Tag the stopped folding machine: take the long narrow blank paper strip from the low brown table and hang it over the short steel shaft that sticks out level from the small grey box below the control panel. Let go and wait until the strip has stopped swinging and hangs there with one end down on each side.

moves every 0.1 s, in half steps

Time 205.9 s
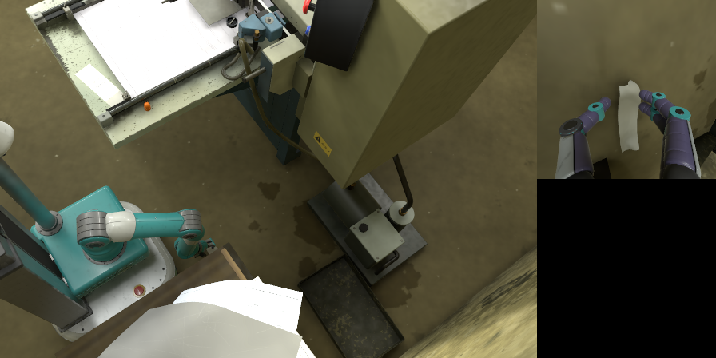C565 R475999402533591525573459555036t500472622i510522623m490522623e462910389

R505514503t500505499i500498499m500497499
R506512505t500502500i500501500m500501500
R503510503t500502500i500499500m500499500
R503508503t500505499i500496499m500497499
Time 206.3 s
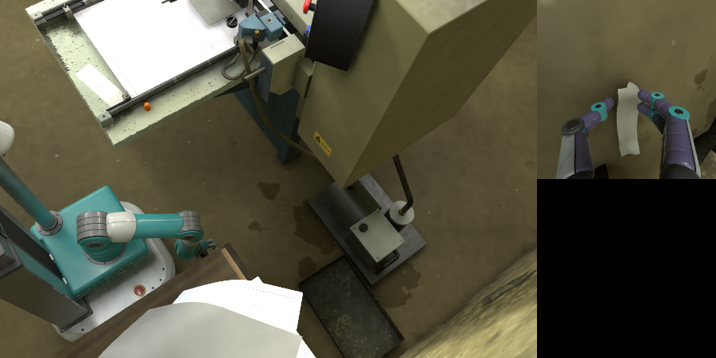C565 R476999403534590525573457554029t500477622i510520623m490520623e462913389

R503508501t500501500i500499500m500499500
R504508501i500501500m500501500
R503506501t500499501
R501506502i500502501
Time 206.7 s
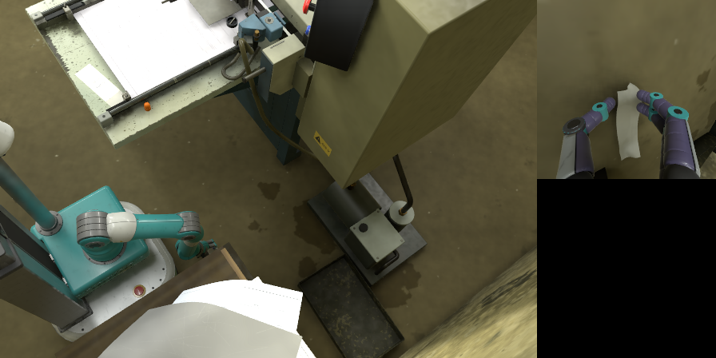C565 R476999403534590525573457554027t500478622i510520623m490520623e461914390

R501504502
hold
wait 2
Rt500506500i500494500m500496501
hold
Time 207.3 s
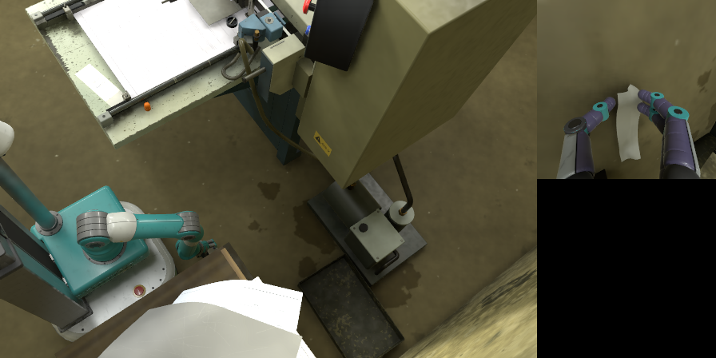C565 R476999403534590525573457554026t500479623i510520623m490520623e461915390

Rt500506500m500495500
Rt500506500i500494500m500494500
Rt500506500i500494500m500494500
Rt500506500i500494500m500494500
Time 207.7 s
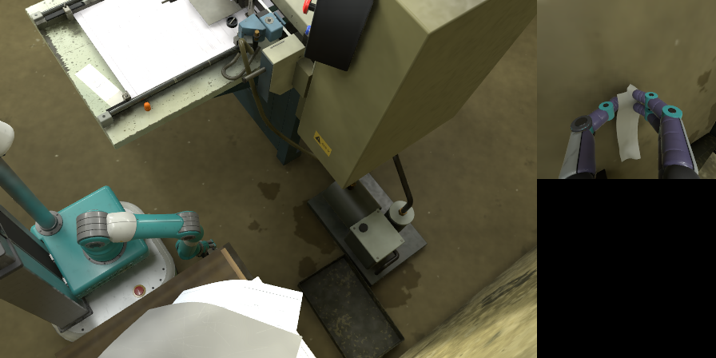C565 R477999403534590525573457554012t500487623i510513624m490514624e461915390

Rt500506500i500494500m500494500
Rt500506500i500494500m500494500
Rt500506500i500494500m500494500
Rt500506500i500494500m500494500
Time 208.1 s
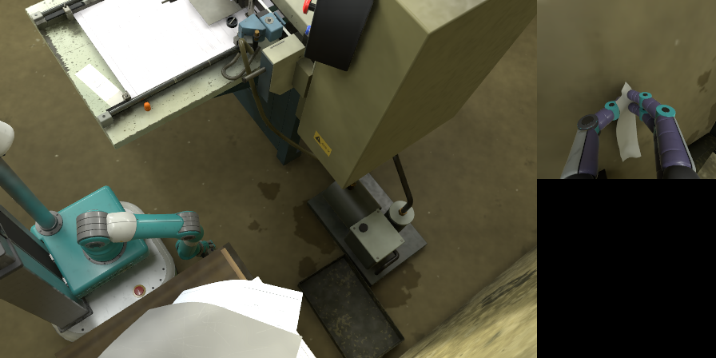C565 R477999403534590525573457554000t500494623i510507624m490507624e461915390

Rt500506499i500494499m500494499
Ri500493499m500493499
Ri500495498m500496498
Rt500509496i500493497m500493497
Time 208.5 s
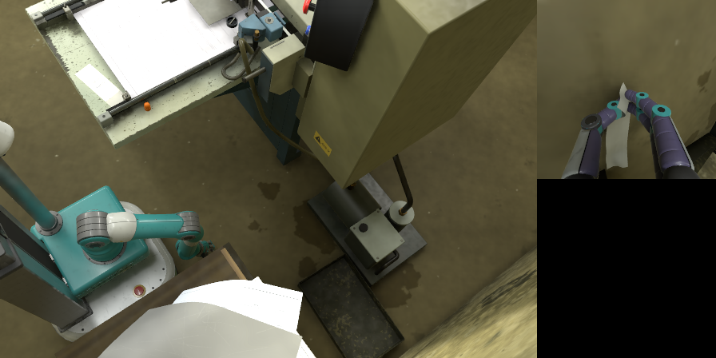C565 R476999403534590525573457554000t500495624i510504625m490505624e461915390

Rt500513494i500490495m500490495
hold
hold
hold
R501490504
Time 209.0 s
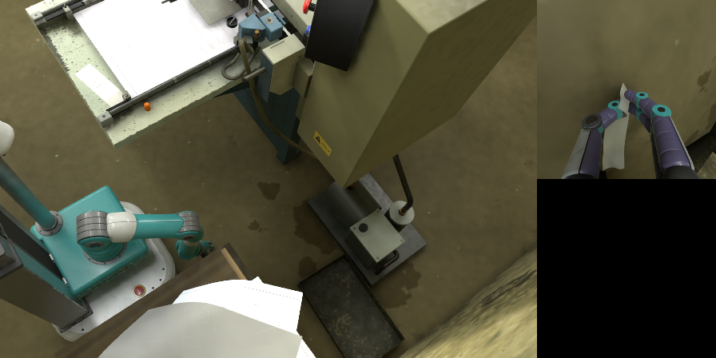C565 R477999403535590525573457554000t500496623i510504624m490504624e461915390

R501478510501500502500
R501466516
R498456521
R498446528499498503500
